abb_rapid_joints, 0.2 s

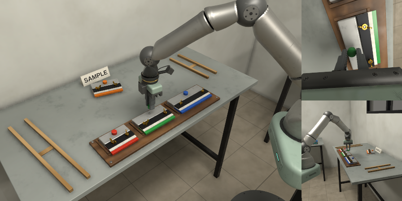R joints 10 42 9 85 -7 53 141, 630 -40 81, 0 0 -100, -64 77 0, 21. Torso joints 535. Camera 481 813 768, 13 -78 -61, -99 -17 0
MoveAbsJ [9.6,42.2,8.6,85.4,-7.3,52.9,141.2], vmax, fine, tool0;
g_MoveTo 20.6;
Set_torso [534.6];

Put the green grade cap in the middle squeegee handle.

MoveAbsJ [8.8,43.3,8.4,85.4,-7.2,51.7,141.8], vmax, fine, tool0;
g_MoveTo 0.4;
